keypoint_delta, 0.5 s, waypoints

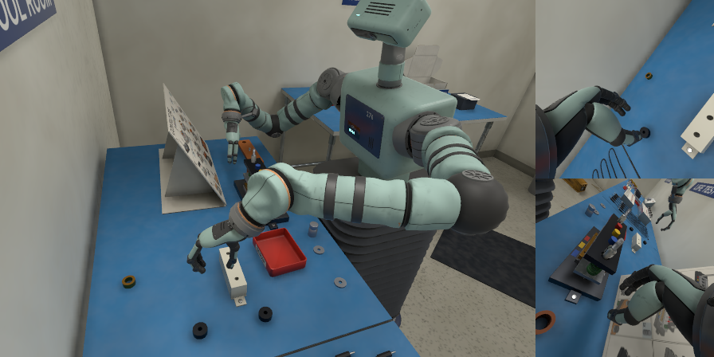R -76 520 946, -1 100 0, 1 0 -100, 38, tips 13 14 104, 18 65 106, 3 64 106. L -63 466 426, 1 100 1, 99 -1 16, 38, tips 12 -14 105, 20 -64 105, 6 -65 105. Base. Camera 619, 4 53 85, 100 -7 0

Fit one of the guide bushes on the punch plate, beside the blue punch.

R500500501500501504500501495t500500501i500500500m500500500 L493555471503501505496500493t500500500i501499500m500501500 B500500500
